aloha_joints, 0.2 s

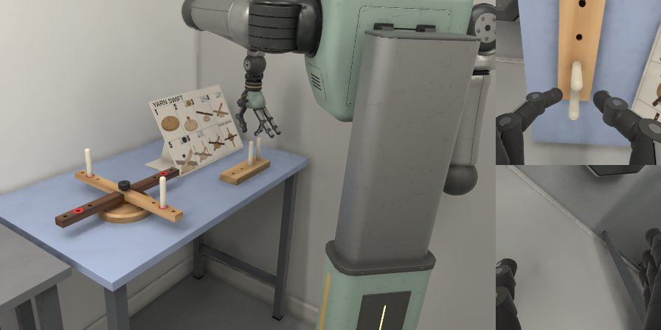R joints -15 2 -2 123 6 -108 -93, 367 -238 904, 1 0 -100, 0 100 0, 126, tips 0 -75 145, 23 74 147, 0 74 147, -23 74 147. L joints 92 27 -110 84 -71 3 14, 575 170 993, 0 1 -100, 69 72 1, 31, tips 0 25 145, 23 -101 131, 0 -24 147, -23 -101 131. Torso joints 882. Base. Camera -853 467 1477, 90 -19 -39, -18 -98 5
[1.602, 0.474, -1.927, 1.470, -1.238, 0.050, 0.237, 0.25, 0.000, 0.025, 0.145, 0.023, -0.101, 0.131, 0.000, -0.024, 0.147, -0.023, -0.101, 0.131, -0.257, 0.041, -0.036, 2.153, 0.100, -1.887, -1.619, 1.00, 0.000, -0.075, 0.145, 0.023, 0.074, 0.147, 0.000, 0.074, 0.147, -0.023, 0.074, 0.147, 0.882, 0.000, 0.000, 0.000]

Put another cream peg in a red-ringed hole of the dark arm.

[1.581, 0.450, -1.930, 1.443, -1.220, 0.042, 0.225, 0.25, 0.000, 0.026, 0.144, 0.023, -0.103, 0.129, 0.000, -0.025, 0.146, -0.023, -0.103, 0.129, -0.258, 0.041, -0.037, 2.154, 0.099, -1.887, -1.618, 1.00, 0.000, -0.075, 0.145, 0.023, 0.074, 0.147, 0.000, 0.074, 0.147, -0.023, 0.074, 0.147, 0.882, 0.000, 0.000, 0.000]
